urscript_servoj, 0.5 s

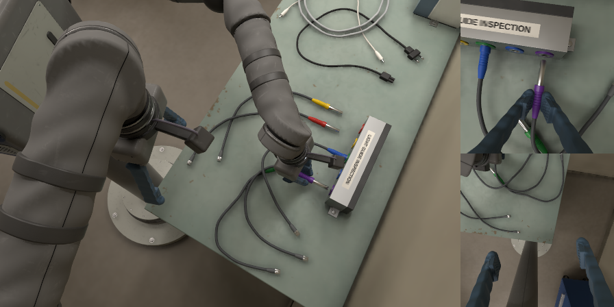R joints 111 40 -78 116 -112 132 -146, 392 -139 327, 0 0 -100, 0 -100 0, 124. L joints 86 5 -98 68 -132 87 -158, 653 -32 37, 29 1 -96, -31 -95 -10, 11. Camera 570 -287 829, -13 33 -93, 98 21 -7
servoj([1.9371, 0.6915, -1.3633, 2.0310, -1.9476, 2.2987, -2.5502]) # right
rq_move(0) # right
servoj([1.4934, 0.0924, -1.7171, 1.1866, -2.3041, 1.5270, -2.7528]) # left
rq_move(233) # left

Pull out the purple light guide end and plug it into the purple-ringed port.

servoj([1.4921, 0.0697, -1.7153, 1.1344, -2.2977, 1.5144, -2.7755]) # left
rq_move(254) # left
